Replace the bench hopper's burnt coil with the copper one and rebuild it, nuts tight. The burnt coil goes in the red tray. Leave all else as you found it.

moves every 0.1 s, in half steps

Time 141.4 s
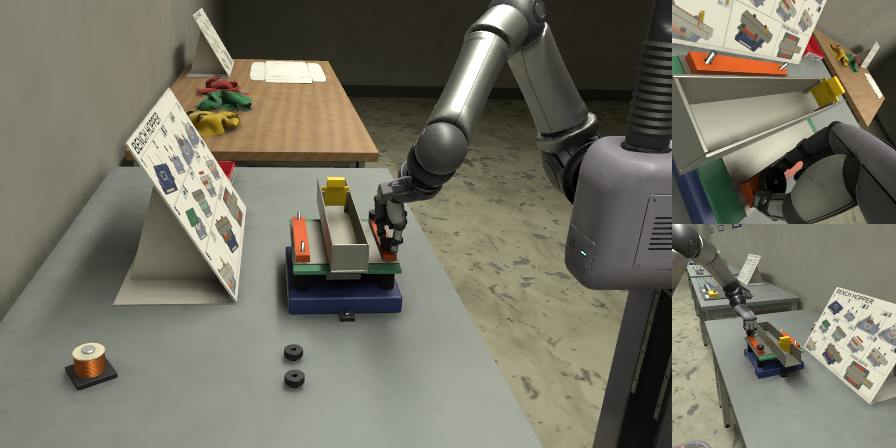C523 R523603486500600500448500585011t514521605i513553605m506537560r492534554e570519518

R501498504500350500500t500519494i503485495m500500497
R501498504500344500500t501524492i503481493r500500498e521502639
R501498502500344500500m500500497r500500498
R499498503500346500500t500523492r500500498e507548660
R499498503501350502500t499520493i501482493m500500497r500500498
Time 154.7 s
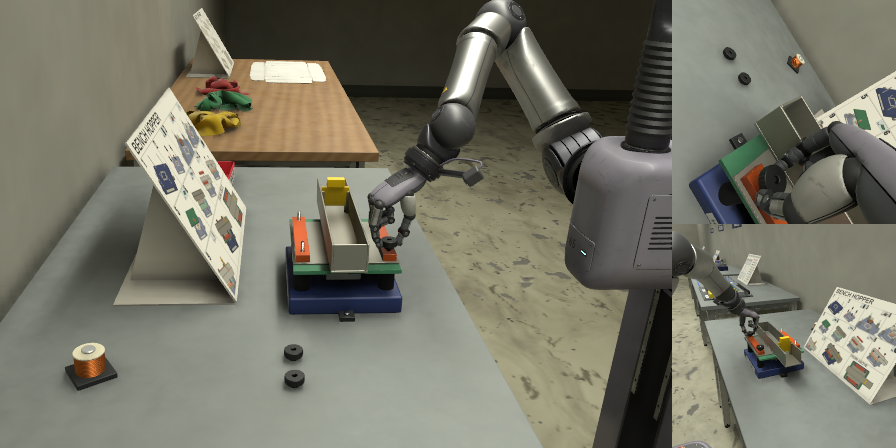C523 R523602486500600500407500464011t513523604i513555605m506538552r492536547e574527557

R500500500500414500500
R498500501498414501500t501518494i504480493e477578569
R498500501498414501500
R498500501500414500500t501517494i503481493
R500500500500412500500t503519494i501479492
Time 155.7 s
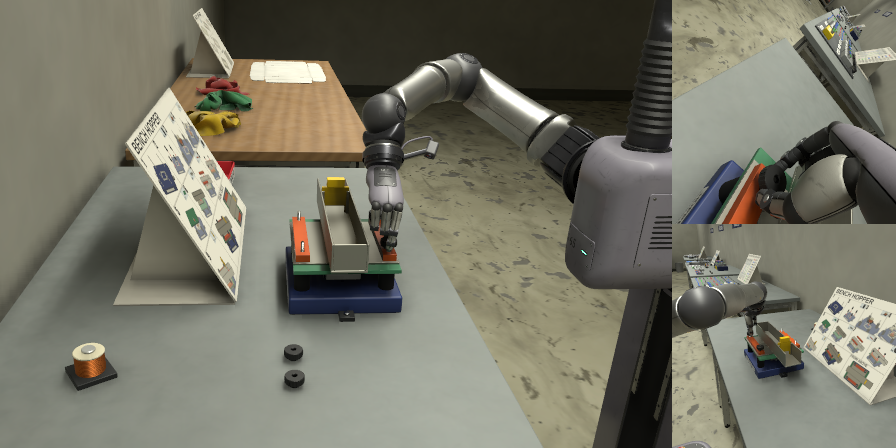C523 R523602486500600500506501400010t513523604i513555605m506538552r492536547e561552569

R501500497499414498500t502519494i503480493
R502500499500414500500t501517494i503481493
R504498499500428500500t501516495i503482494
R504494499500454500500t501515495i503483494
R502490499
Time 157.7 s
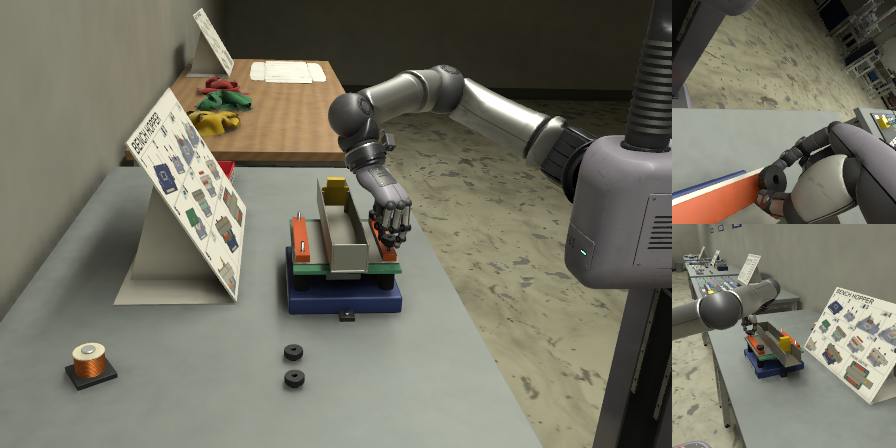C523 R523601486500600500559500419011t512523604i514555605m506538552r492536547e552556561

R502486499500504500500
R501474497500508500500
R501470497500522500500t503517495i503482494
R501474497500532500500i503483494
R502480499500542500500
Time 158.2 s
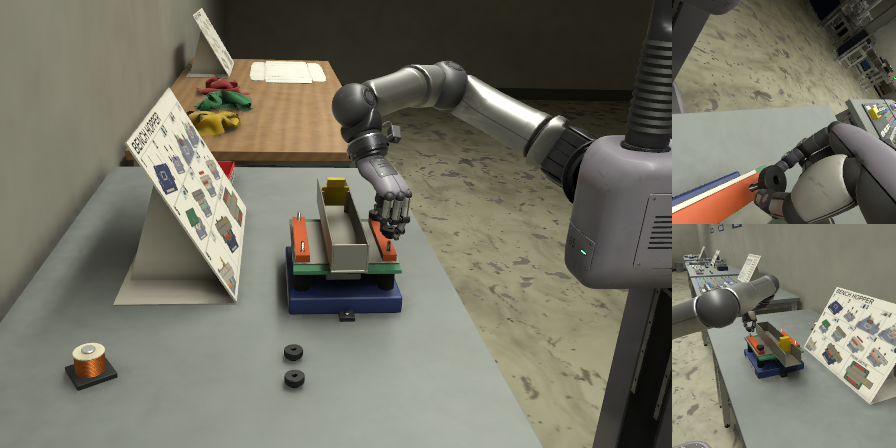C523 R523597486500600500551500414011t514523604i513555605m506538552r492536547e554554563

R502484499500546500500t502516495
R501484497500548500500e525492525
R501484497500550500500
R501484497500550500500t501517494
R501484497500550500500
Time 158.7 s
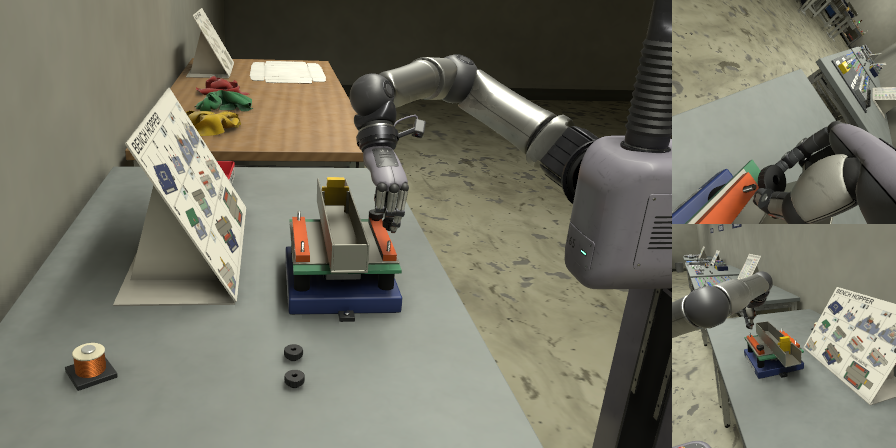C523 R523594486500600500518500402011t514523604i513555605m506538552r492536547e560552568

R501484496500548500500
R501486496500548500500t500519494i503480493
R500488494500548500500t501521493i504479492
R501490489500548500500
R496490468500548500500t501520493
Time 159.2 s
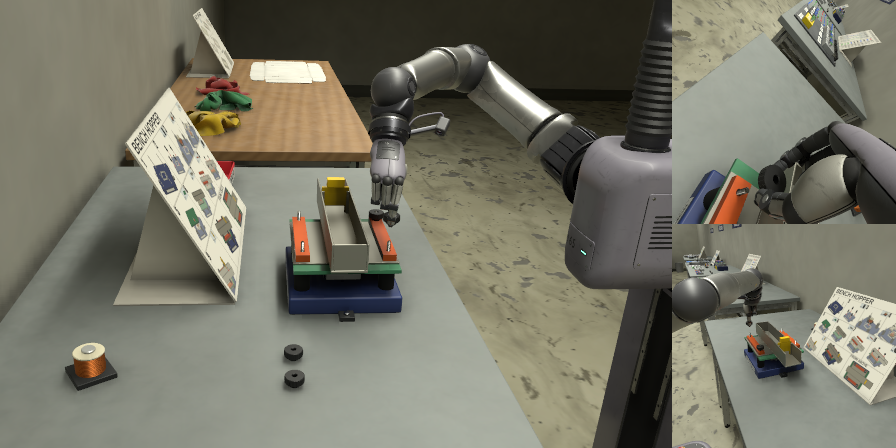C523 R523591485500600500483500401011t513523604i515555605m506538552r492536547e565547570

R490490444501548502500
R485494423501548502500t503522493i501477491e489440434
R481498411501550502500t504523492i501476490
R481502405498550501500t505524492
R479502404498550501500t505523492i501478491
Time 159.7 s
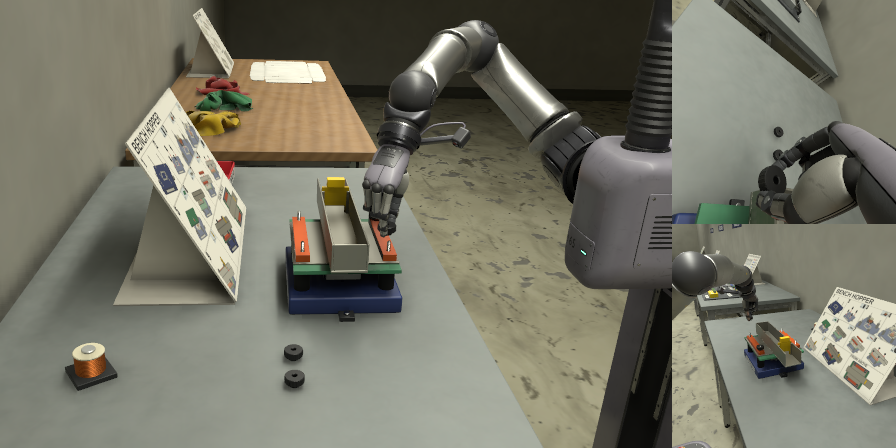C523 R520591471500600501450500414011t512523604i514554605m506538552r492536547e564534556

R481504403498548501500t505522493i502480492
R481504403500550500500t504519494i503482494
R481504403500550500500t502517495i503484495e513454363
R481504405501550502500t501516495i503486495e517468362
R482506407499548503500t500514496i502486496
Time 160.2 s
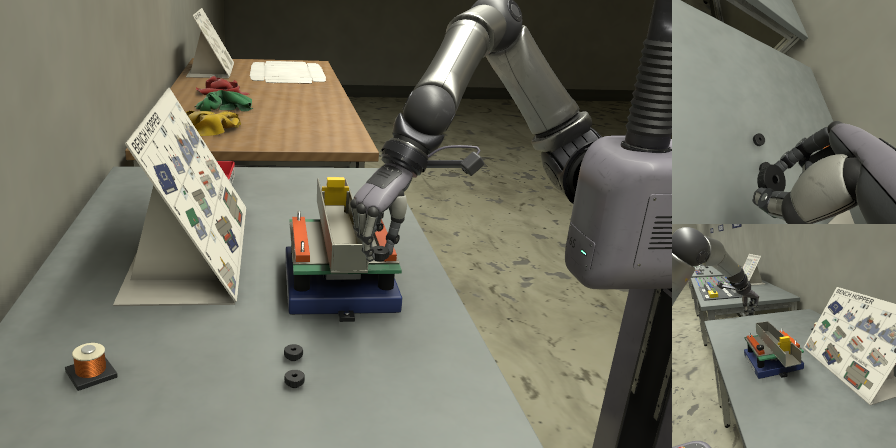C523 R516591451501600501422501437011t515523604i513555605m506538552r492536547e566522529

R482512413499548503500t500513497i502487496
R484526421498546501500t500514496i502485495
R486544431498540501500i502486495
R491576446500528500500
R492606463t501515495i502485495e487540422
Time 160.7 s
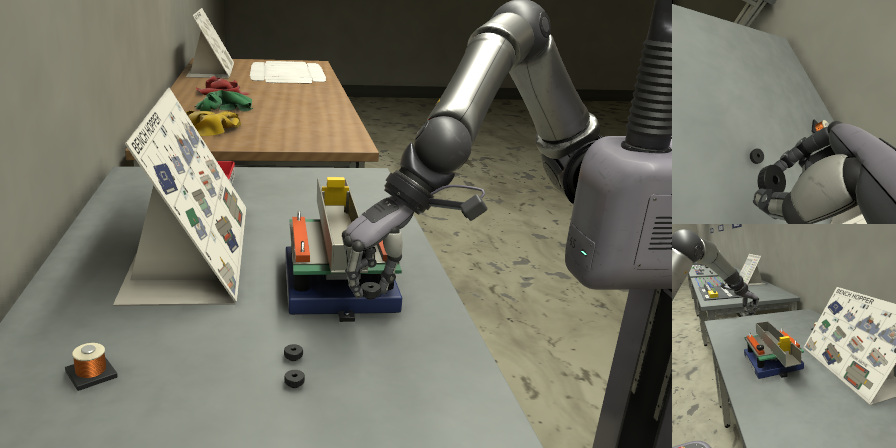C523 R512598435501600500407501463011t514523604i513555605m506538552r492536547e568524504

R497620480t501519494i502481493e468548447
R499616492t502522492i503478491e456552470
R501596497t502524491i504476490e460546486
R502574499i504477491e464540493
R502556499t501523492i504478491e470534497
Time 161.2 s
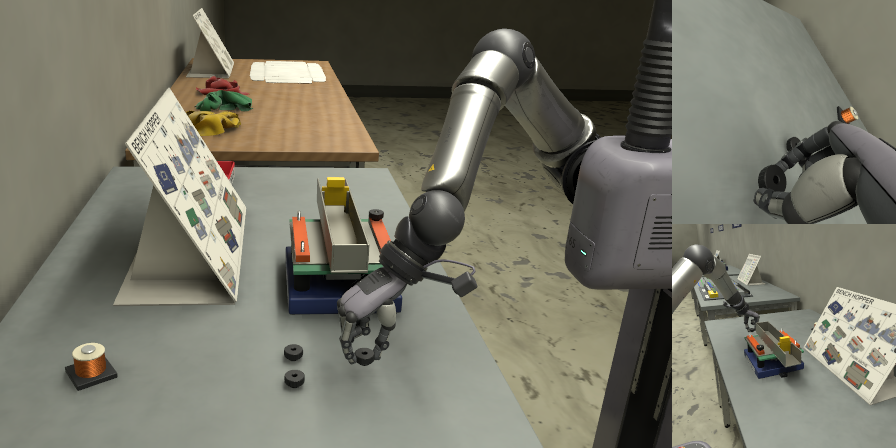C523 R511619432501600500406501466011t514523604i513555605m506538552r492536547e561534496

R502546499t501521493i503479492e472530503
R502530499t503524491i500475489e480522503
Rt505524491
Ri501476490
Rt505522492i502478491
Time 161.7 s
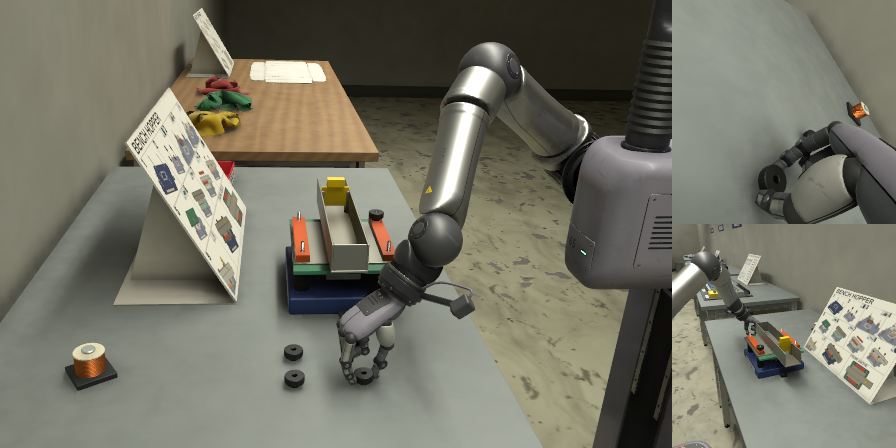C523 R512627432500600500406500465010t513523604i515555605m506538552r492536547e557538496

hold
Ri499477490
Rt506527489i498472487
Rt507530486i498469483
R501500502t508531486i500469484
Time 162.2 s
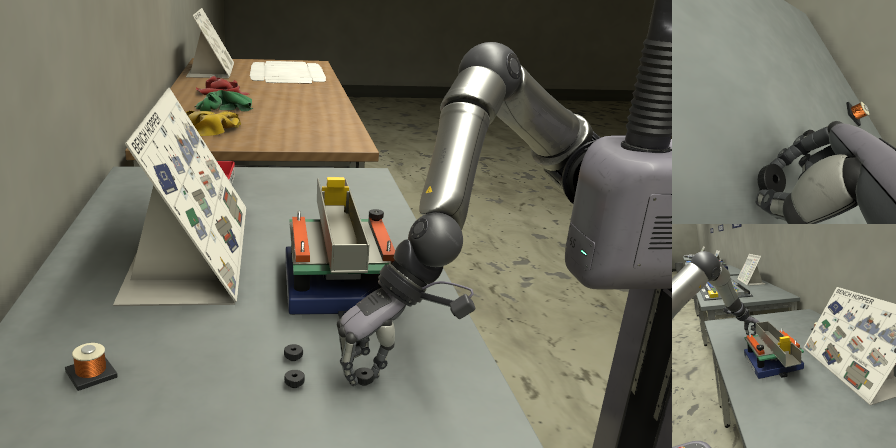C523 R512627432500600500406500465010t513523604i515554605m506538552r492536547e557538496

Rt507529488i503472487
Rt504525490i503476490
R500500500t500521493i503481493
Rt497516495i502485495
Rt497513496i502488496
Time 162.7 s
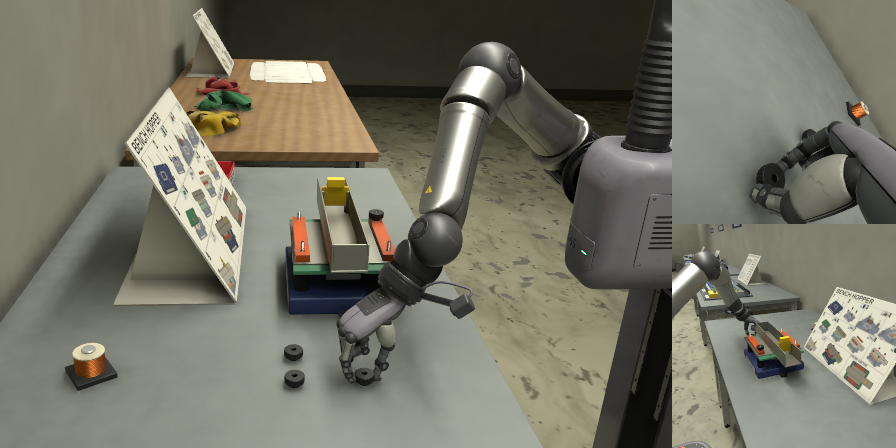C523 R512627432500600500406500465010t518523604i513554605m506538552r492536547e557538497

Rt497510497i502490497
Rt499505499i501495499
Rt501500500i500499500
Rt502499500i500501500
Rt502498500i500502500
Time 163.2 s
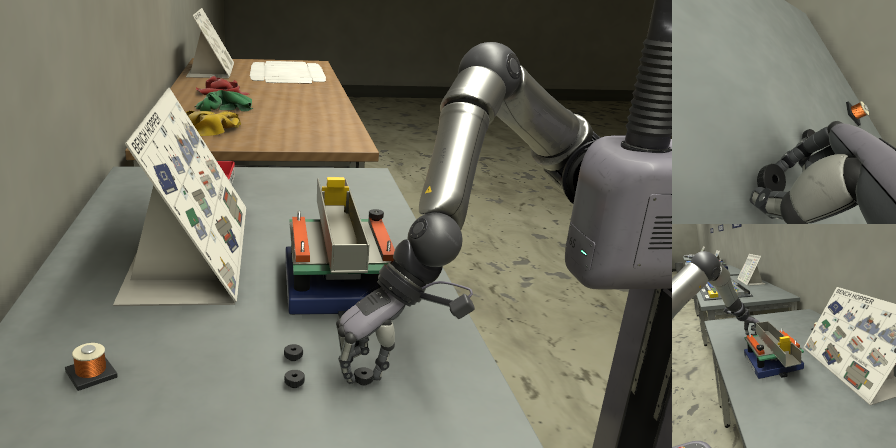C523 R511627432500600500406500465013t517521604i512556605m506538552r492536547e557538497

Rt501497500i500503500
Rt499493500i500507500m500499502r500499502
Rt497494500m500499505r500499504
Rt496496500i500507500r500499504
Rt496499500i500503500m500500505r500499505
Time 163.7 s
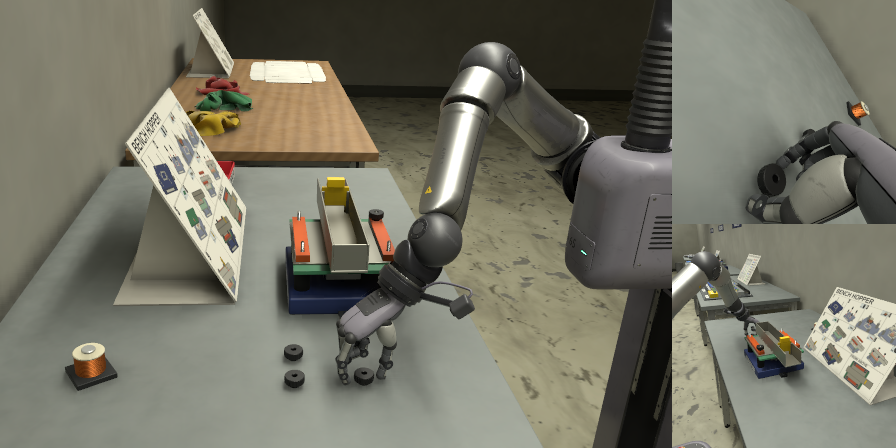C523 R511627432500600500406500465023t516515604i512564605m506537556r492535550e557538496

Ri500501500m500500505r500499504
R500490500500504500500r500499504e498498507
R502470499500512500500t499500500i500499500m500500503e495496516
R500442500500522500500e501488521
R500414500500532500500i500499500e512476517
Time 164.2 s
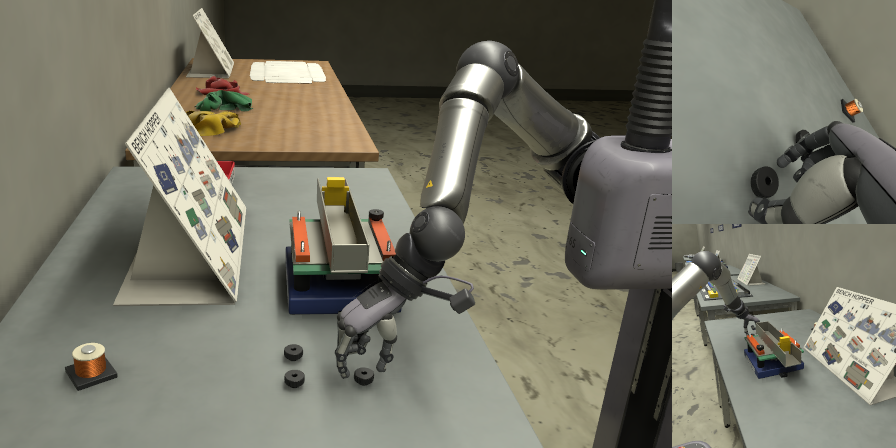C523 R512623432501600500404501471023t513515604i513564605m506537562r492534555e557537498

R501392502501542502500e524468509
R503382501500546500500
R504388511500548500500
R506400523500548500500
R506418544500550500500
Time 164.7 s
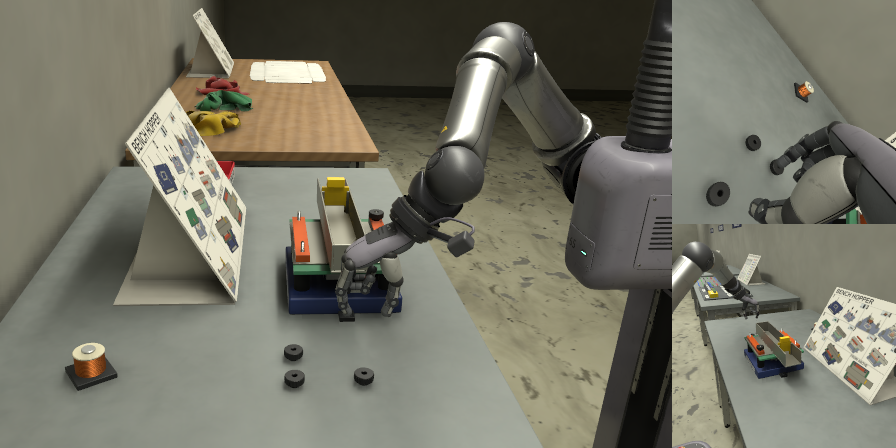C523 R511601434500600500400500503023t513515604i513564605m506537562r492534555e563530500

R508438563500550500500
R511458585502550499500e523466537
R513478603502548499500e520466548
R513490616502548499500e520468554
R513496622500548500500e523468556
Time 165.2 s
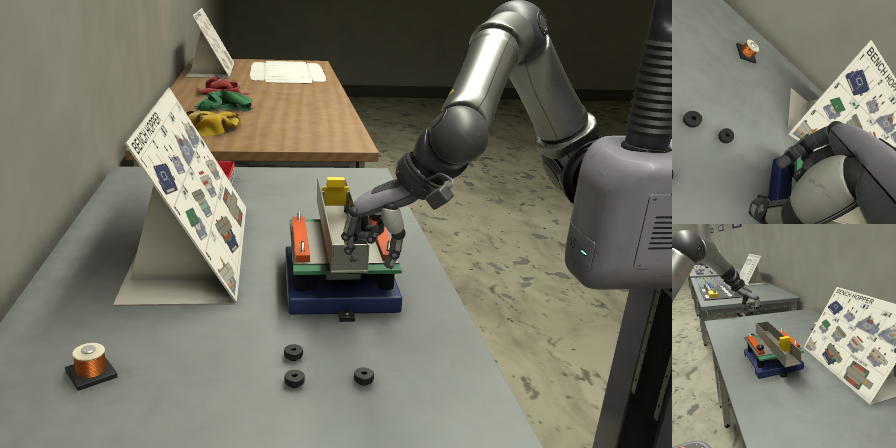C523 R513592452500600500407500537023t513515604i513564605m506537562r492534555e568523507

R513498622500550500500e525472555
R514498624502550499500e523474556
R516500623502550499500e523478556
R516500623502550499500e523482556
R516500623500550500500e525484555
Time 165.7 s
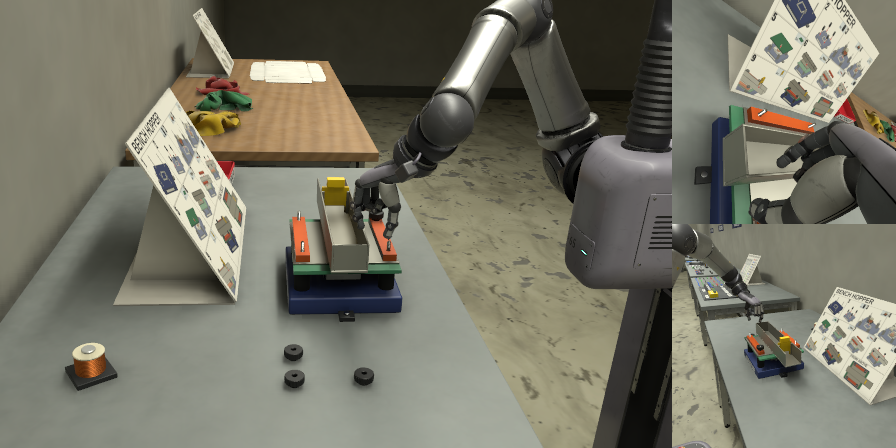C523 R516592478500600500427500568023t513515604i513564605m506537562r492534555e573517519

R514498624502550499500e525488555
R514498624502548499500e525490555
R513500622502548499500e522492554
R514502620502548499500e521494552
R514506613500548500500e517496545
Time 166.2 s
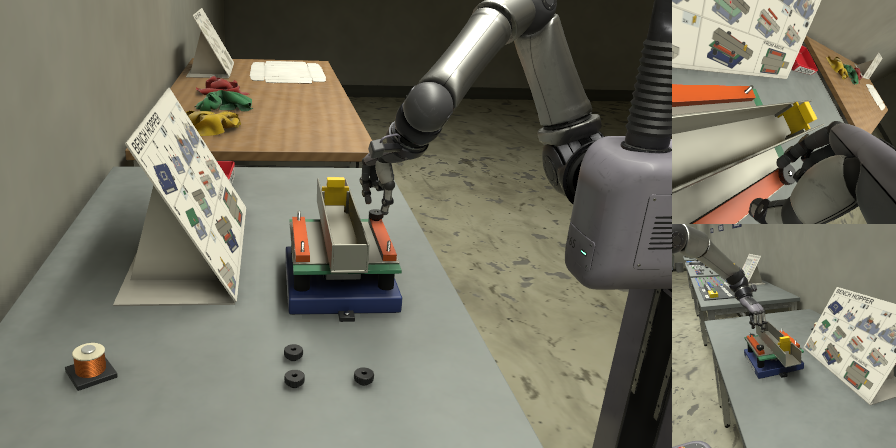C523 R519592504500600500455500589023t513515604i513564605m506537562r492534555e578515531

R513518595500540500500e508502535
R508534569502528499500e497504522
R505548540502516499500e484510508
R502556518
R502548506
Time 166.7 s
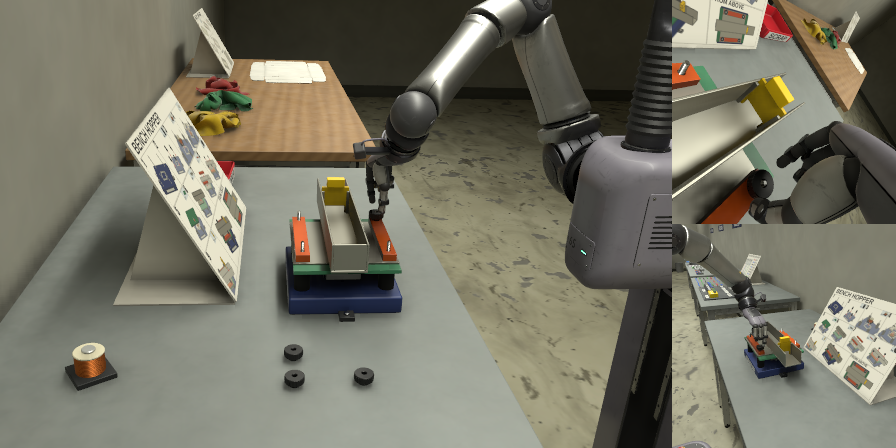C523 R520599518500600500473500596023t513515604i513564605m506537562r492534555e577516536

R503530501
hold
hold
R501500497
hold
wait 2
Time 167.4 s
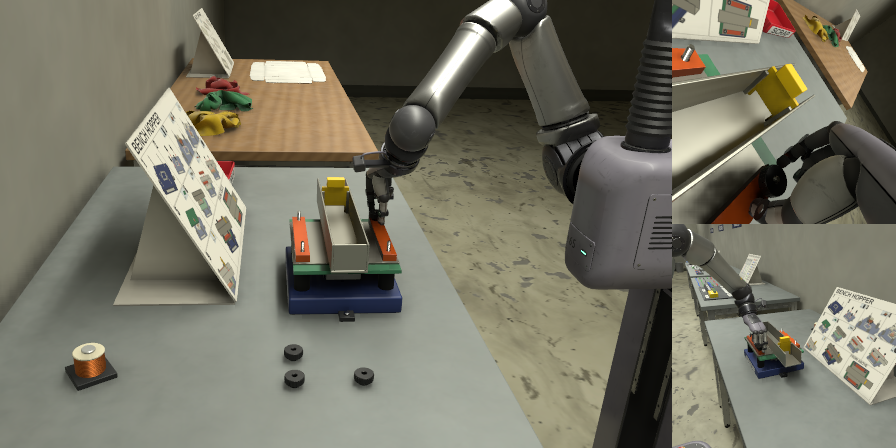C523 R521603519500600500474500596023t513515604i513564605m506537562r492534555e576517535

hold
R499498496
hold
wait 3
R502498499500498500500t500505500i500495500
R502498499500494500500
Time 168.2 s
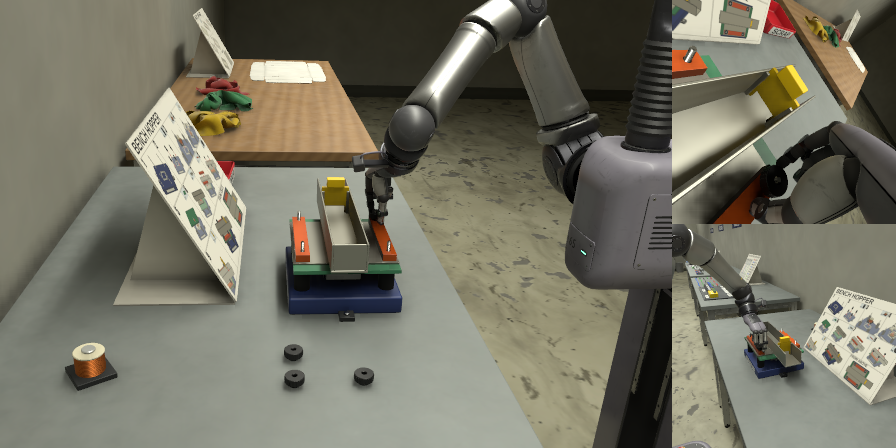C523 R520603518500600500473500596020t513517604i513562605m506537562r492534555e576517535

R502498499500486500500i500495500
R504498499500474500500t500504500i500495500
R503498501500438500500t500504500i500495500e528496547
R503498503500398500500t500504500
R503500503500372500500t500503499i501495499e557514614
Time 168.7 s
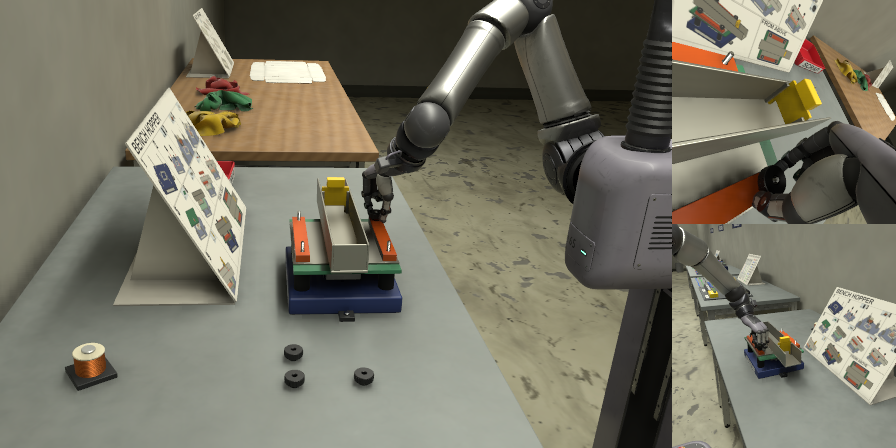C523 R521603519501600500437500578013t514520605i512556606m506537562r492534555e580516541

R503500501500364500500t501518495i503482494m500500499r500500499e554542644
R499500498500364500500t502530487i505471486m500500497r500500497e539592681
R499498496498364501500t502531486i506470485e527642695
R497498497499366503500t502530487i506469485m500500497e521674678
R499498496499366503500t502528488i505470486m500500497r500500498e514692643
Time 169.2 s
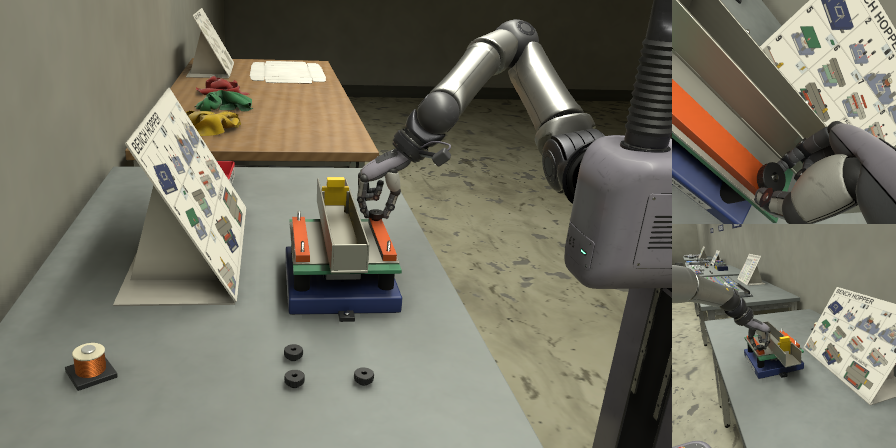C523 R520603519501600500400501491009t514524604i513555605m506537559r492534552e588536576

R498498494501368502500t501525490i505473488r500500498e502684601
R499500496501370502500t501521492i504477491m500500497r500500498e492648559
R499500498501370502500t501516495i503482494r500500498
R499500498498368501500t502512497i502486496m500500498r500500498
R499498496498364501500t502510497i500487496m500500498r500501498
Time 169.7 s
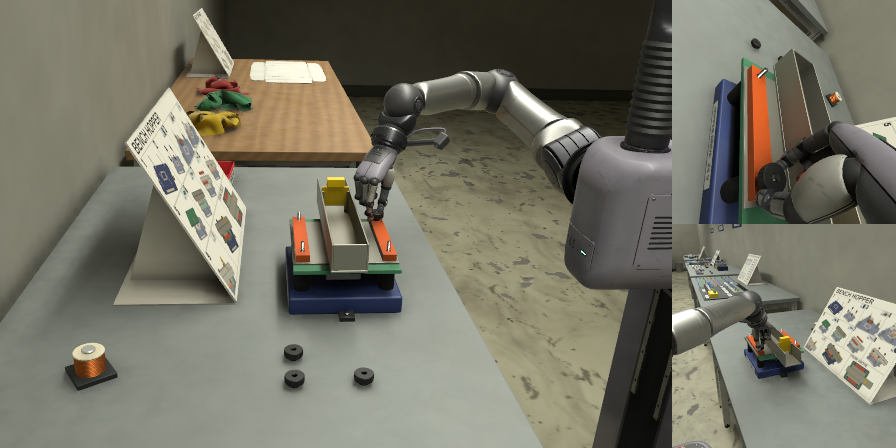C523 R520603519501600501449501414010t513523604i513556606m506537555r492534549e586561589

R499500496498360501500t502509498i501488497m500500498e432478466
R501500496498354501500i501487496m500501498r500501499
R503500495498350501500t500513496i503483494r500501499
R502500493498348501500
R505500496500348500500t500514496i503482494r500501499
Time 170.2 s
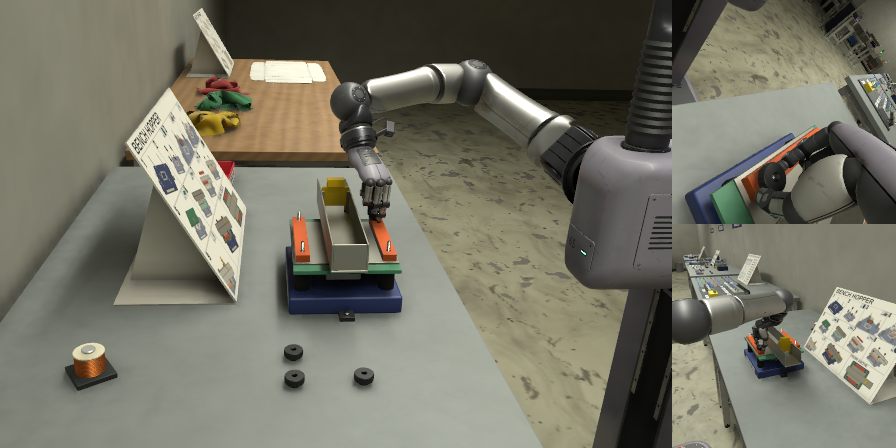C523 R520603518499600500549501413011t514524604i513556605m506538553r492535548e569556578

R506498500499352498500t501518494i504478492e415490421
R507498502499388498500t501522492i504475490
R504498501499436498500t502522492
Ri502475490
Rt508526490i499472487
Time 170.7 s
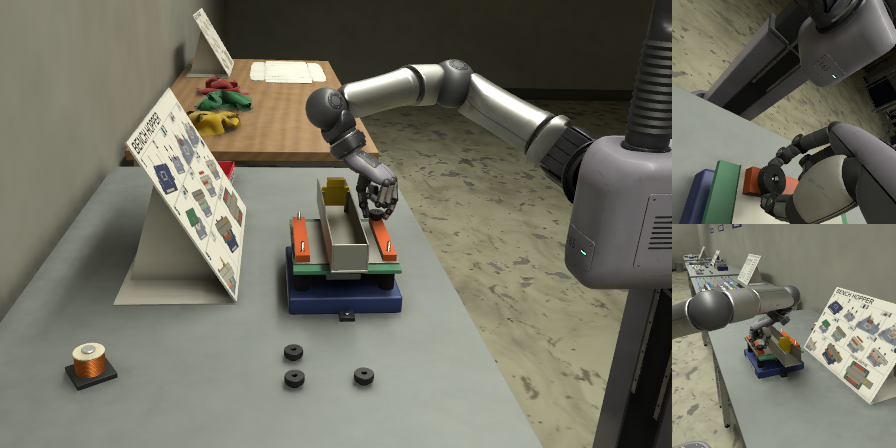C523 R520603518501600499590499457009t508524604i519554605m506538553r492536547e558554567

Rt511526489i499473487
Rt512524491i501476489
R500500500503506501500t507515496i501485495
R502500499503516501500t498503499i502497499
R503498501501540502500t495500499i503501500
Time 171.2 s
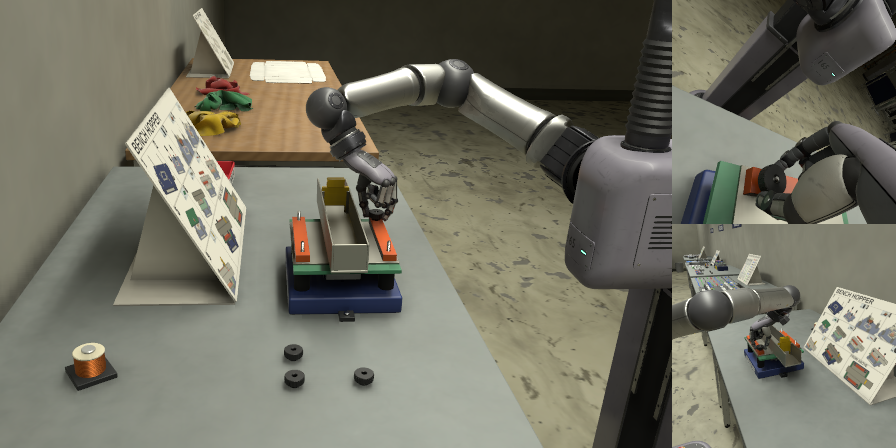C523 R520603518500600500588500453012t510522604i514556605m506538553r492536547e558554567

R505492503501582502500t496498499i502502500
R507486502501620502500t498497500i501502500
R508480499500644500500t500495500i501504500m500500501r500499501
R509478497500654500500t503496501i499505500m500499505r500499504
R507484496498654501500t504497501i498504500r500498505e606534572
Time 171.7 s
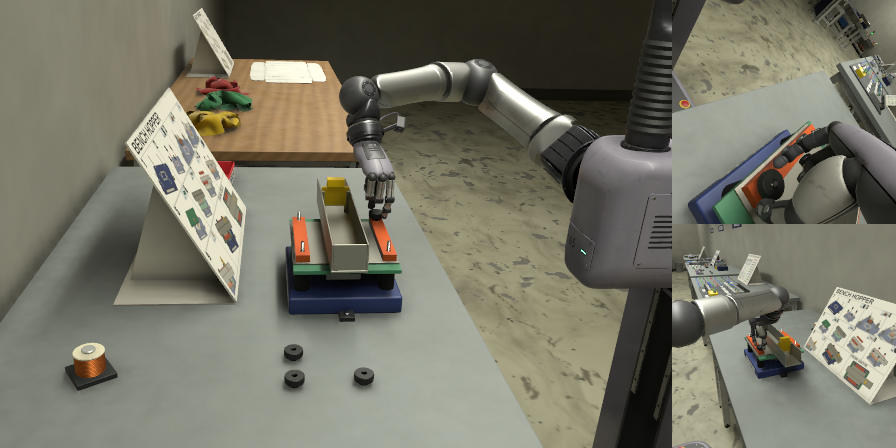C523 R522601519500600502519502402019t509517604i515561605m506537555r492535549e573556581

R505490496498652501500t504499501i498501500m500500505r500498505e594544560
R503496495496646501500t503500500i498500500m499500505r500499505
R501496496496640501500
R500498494496636501500m500499503e530520515
R501496496498634501500m500500501e505504503
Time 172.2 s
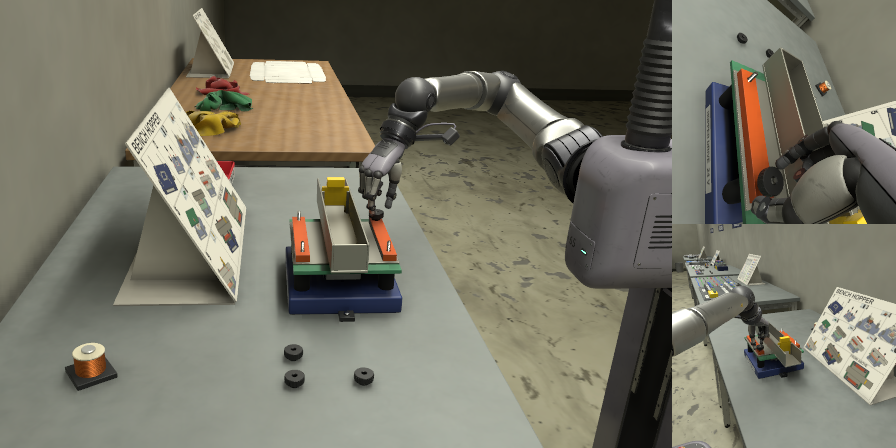C523 R522600519501600501425501434019t512517604i513562605m505537561r492533555e587562589

R499498496498638501500m500500501
R497496499499644503500
R497498499499648504500e443398435
R497498499501652504500
R497502497501654502500
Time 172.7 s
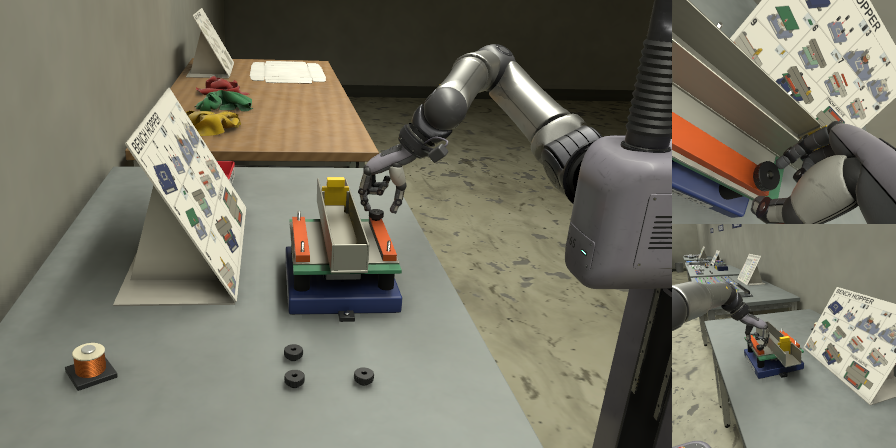C523 R522600519501600500405501531020t512517604i513562606m505537562r492533555e580548581

R494508496501656502500
R494514496501656502500
R493516498503656503500
R495512497503624501500
R497506497503576501500
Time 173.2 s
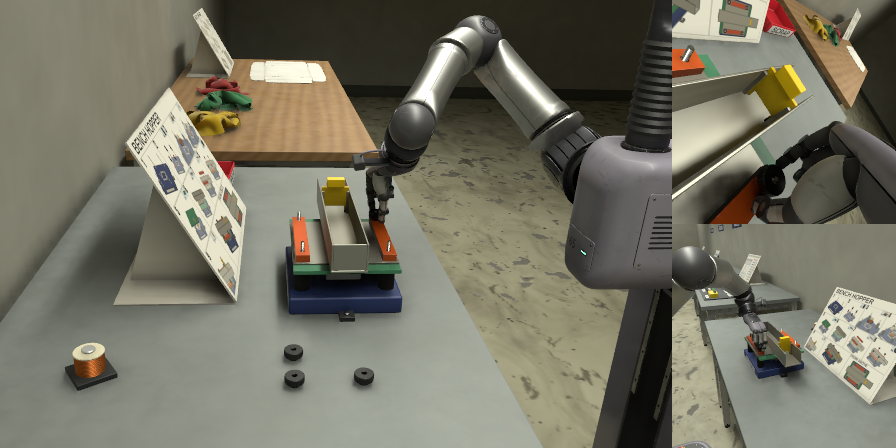C523 R521603518501600500474501596020t512517604i513562605m505537562r492533555e564533556

hold
hold
hold
hold
R501500497500496500500t500505500i500495500
R501498497500492500500
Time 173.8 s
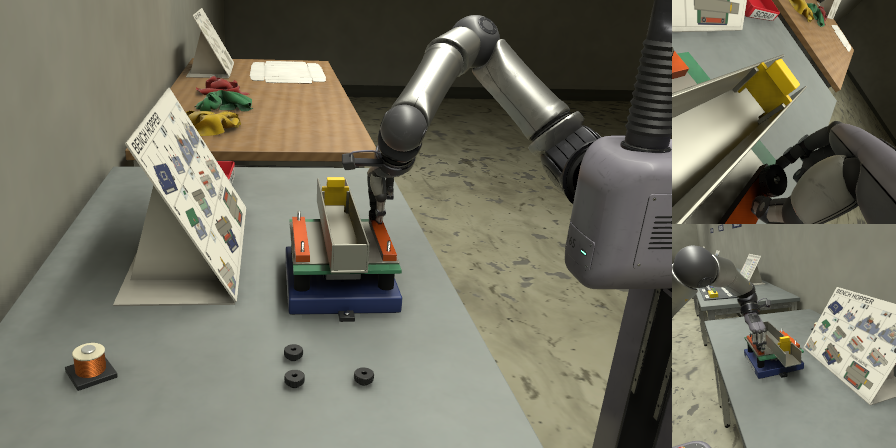C523 R521603518500600500487500599020t512517604i513562605m505537562r492533555e563533553

R504498499500486500500i500494500
R504498499500474500500t500504500i500495500
R504498501500436500500t502513497i502486496m500500499
R503498503500394500500t503530488i505469486m500500497r500500498e546516575
R503498503500364500500t505538479i508462477
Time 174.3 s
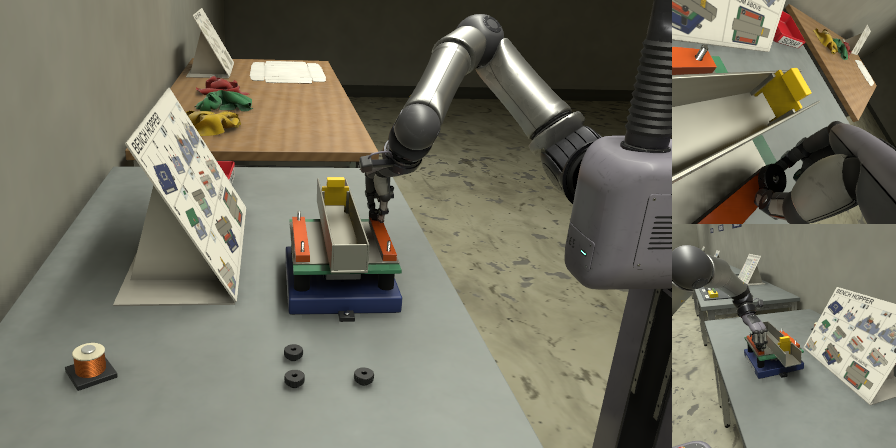C523 R521603518501600500464500593011t513523604i513556605m505537562r492533555e567533559

R503498501498350501500t503534483i506467482m500500497r500500497
R500498500499346503500t503532485i506469484m500500497e581592631
R500498500499346503500t501528488i505472487r500500498
R499498498501348502500t500523491i504477490m500500497r500500498
R499498498501354502500t498517494i503482494r500500498
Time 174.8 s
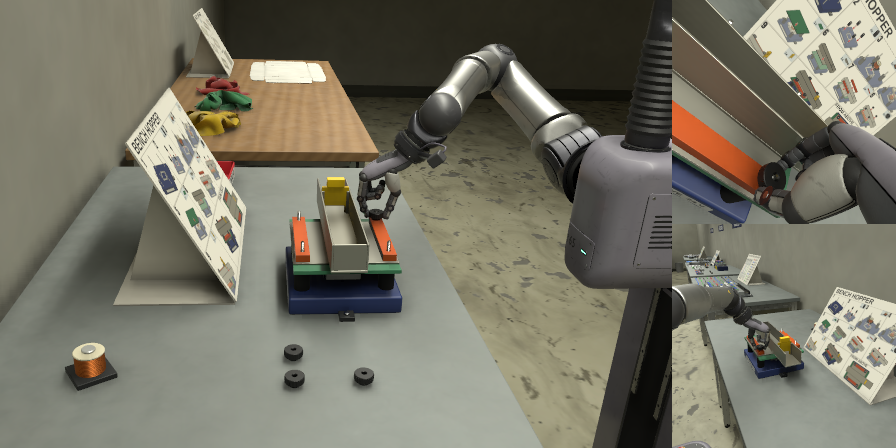C523 R521603519502600500400502503009t514524604i515556605m505537557r492534551e582550583

R499498496499358503500t498511497i500486496m500500498r500500498e537604549
R499498496499362503500t502512497i497484495m500500498r500500498
R497500499498364501500t503514496i501482494m500500498r500501498
R497500499498364501500t502513496i502485495m500501498
R497498497496362499500t501510497i502486496r500501499e451486478
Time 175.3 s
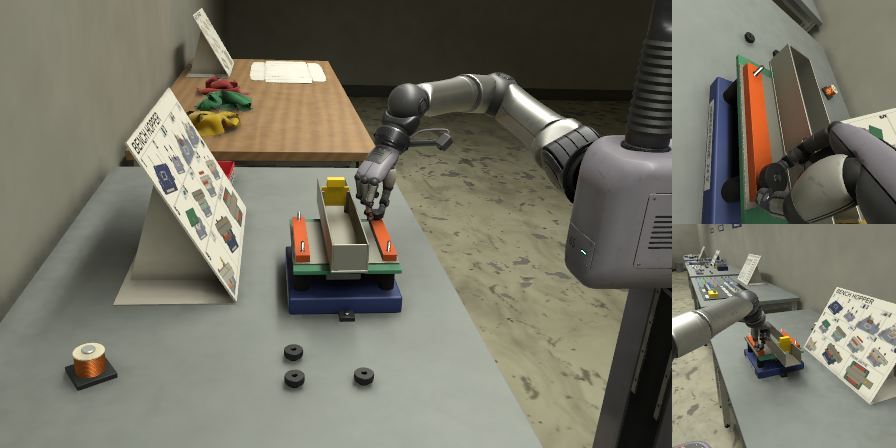C523 R520603519500600502444502417010t513524604i512556605m505537553r492534548e585563589

R499498496496358499500t500511497r500501499
R498498494497352499500t500516495i503480494
R500498494497346499500t500519493i504477491r500501499
R502498493497344499500i504477492
R505498496497344497500t500518494i504478492
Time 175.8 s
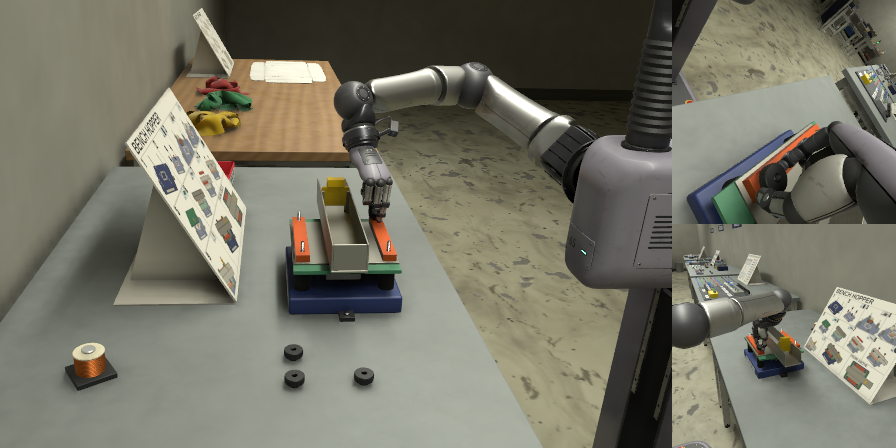C523 R520603518499600501545502411010t513524604i512556605m505538553r492536547e568557578

R506498498497358497500
R506498498499404498500
R504498499499450498500t502518494i503481493
Rt502517495i502482494
Rt502517495i502483495
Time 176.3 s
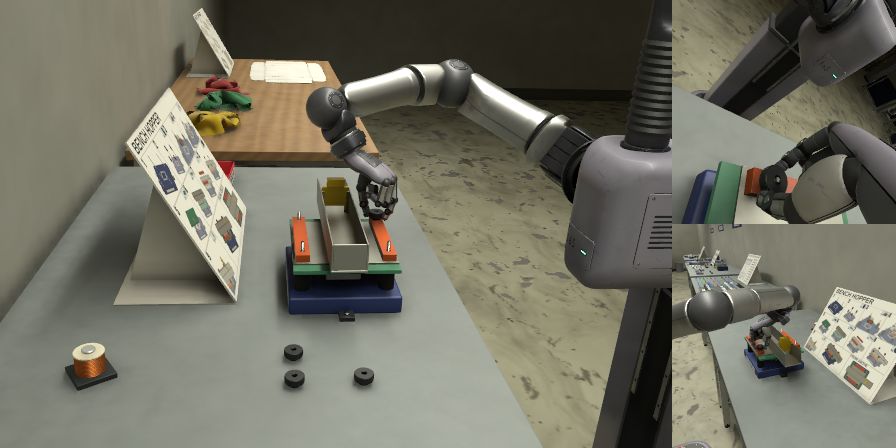C523 R520603518500600500590499457010t511523604i512555605m505538553r492536547e558554567

Rt503516495
Rt502515496i502485496
R502498499501508502500t501507498i501493498
R502498499501520502500t499500500i500500499
R504496499501556502500t500498500i500502500
R504490501500598500500t500497500i500503500
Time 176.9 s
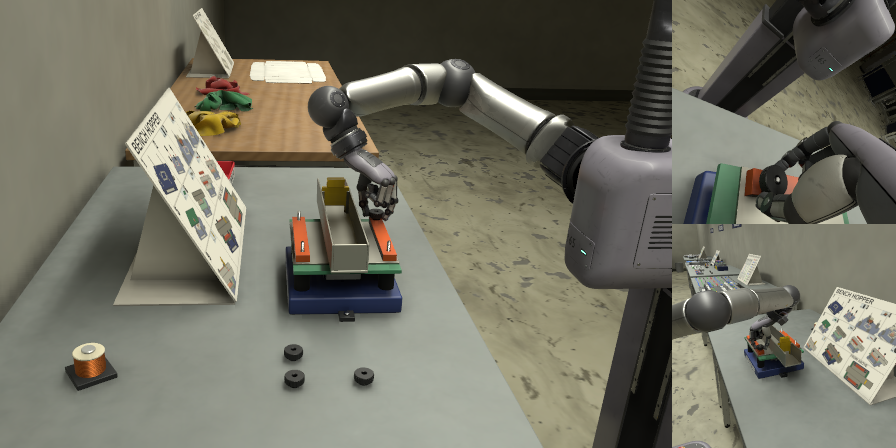C523 R520603518500600500585500447013t510522604i512557605m505538553r492536547e559554569

R506484500500632500500t501496500i500504500e583516578
R510478499500648500500t501496500i500504500m500499503r500499503e599524583
R509482497500654500500t501497500m500499506r500498505e606534579
R507486496498654501500m500499507r500498506
R503494497496650501500m500500506r500499505
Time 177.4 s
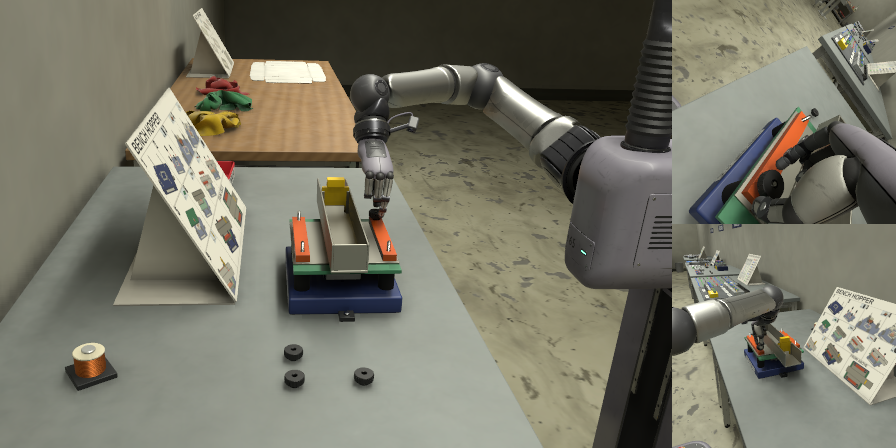C523 R522600519500600502499502400019t512517604i512562605m505537558r492534551e579559585

R501496496496644501500t501500500m500500504r500500504
R500496494496638501500
R500496494496636501500e522506510
R499496496498636501500m500500501e495492497
R499498498499640503500
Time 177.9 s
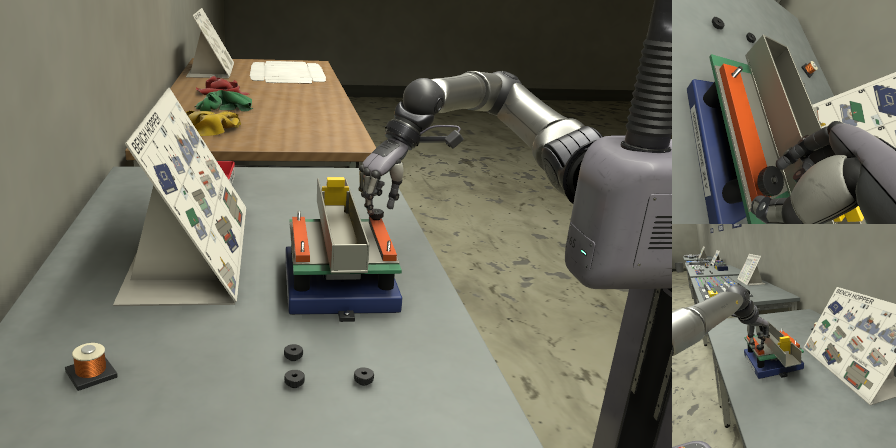C523 R522600519501600501415502448020t513517604i512562605m505536562r492534555e587562589

R497498499499644503500e449428456
R497498497499650504500i500499500
R497498497499654503500
R497504497501656502500
R495510497501656502500
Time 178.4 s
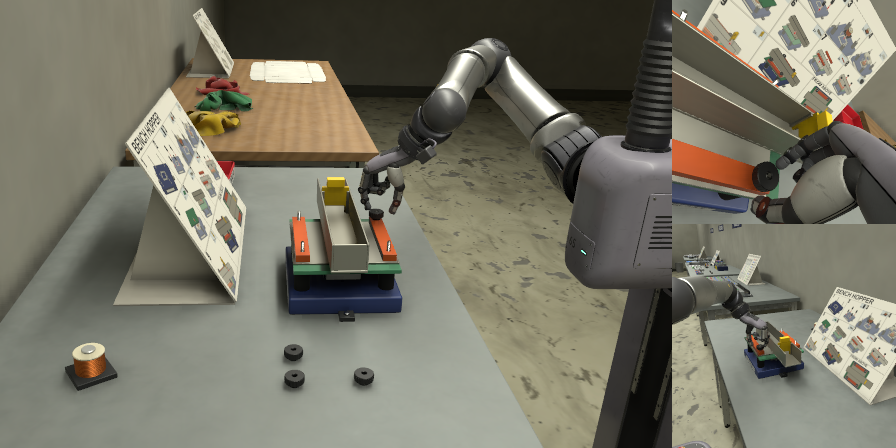C523 R522600519502600499414502550019t513517604i513562605m505536562r492534555e574543575

R493516498503656501500
R492516496503646501500e437454380
R494510496503604501500e462468411
R499504496503556501500e484482451
hold
